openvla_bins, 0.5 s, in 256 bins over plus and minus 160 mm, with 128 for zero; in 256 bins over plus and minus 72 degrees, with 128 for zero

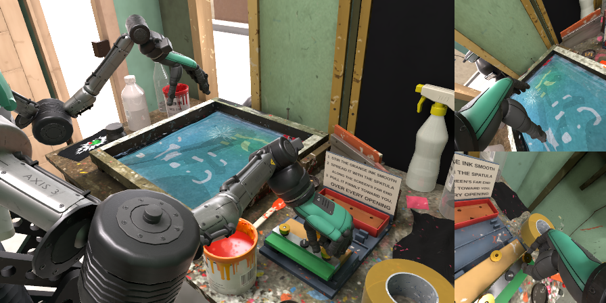R 190 186 676, 6 86 51, 93 14 -35, 13, tips 15 27 124, 16 65 125, 7 45 63, -10 43 56, -22 42 51. L -107 -155 988, 7 86 51, -81 35 -48, 96, tips 15 12 123, 21 -106 124, 4 -106 125, -13 -107 122, -28 -104 102. Base. Camera 597, -7 -86 -51

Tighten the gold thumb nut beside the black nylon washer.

126 129 128 123 50 82 48 128 127 128 128 130 128 127 128 135 128 126 136 128 126 134 128 128 128 128 128 128 255 128 128 128 128 128 128 128 128 128 128 128 128 128 128 128 128 128 128
